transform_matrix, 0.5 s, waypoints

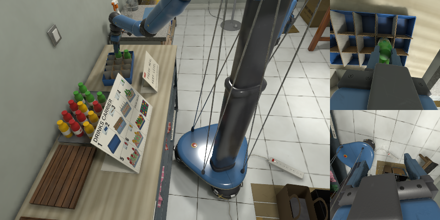R 321 -495 975, 0 0 -100, 0 -100 0, 94. L 587 548 936, 7 18 -98, 94 -34 0, 29. Base. Camera -736 491 1761, 64 -11 -76, -25 -96 -7
right matrix: 1.000 0.000 -0.001 0.321 0.000 -1.000 -0.001 -0.495 -0.001 0.001 -1.000 0.975; gripper: 0.094
left matrix: 0.337 0.939 0.065 0.587 0.921 -0.343 0.184 0.548 0.196 -0.002 -0.981 0.936; gripper: 0.029
base: 0.000 0.000 0.000

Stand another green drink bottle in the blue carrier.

left matrix: 0.339 0.939 0.065 0.587 0.921 -0.345 0.182 0.548 0.193 -0.002 -0.981 0.918; gripper: 0.044
